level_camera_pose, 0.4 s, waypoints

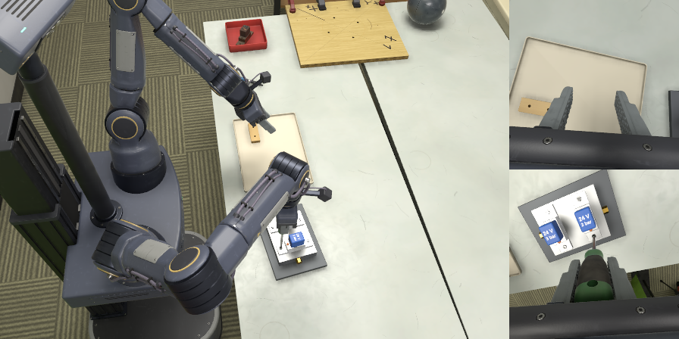R 69 1025 566, 0 100 0, 1 0 -100, 31. L 37 1054 922, 54 84 8, 26 -8 -96, 51. Base. Camera 1220, 0 82 58, 100 0 0
R517756391500600500501500400031 L509764480554584508526492404051 B500500500

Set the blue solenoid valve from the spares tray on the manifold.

R517757391500600500433500426001 L509764481
